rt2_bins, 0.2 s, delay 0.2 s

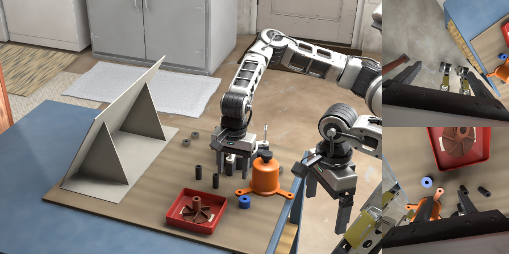R 492 -149 93, -1 -1 -100, 77 -64 0, 58. L 434 213 233, 0 0 -100, 0 -100 0, 110. Base. Camera 949 947 963, -25 -81 -52, -95 30 -1

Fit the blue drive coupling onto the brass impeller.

0 126 137 116 127 128 124 120 128 128 128 128 128 128 0 128 128 128
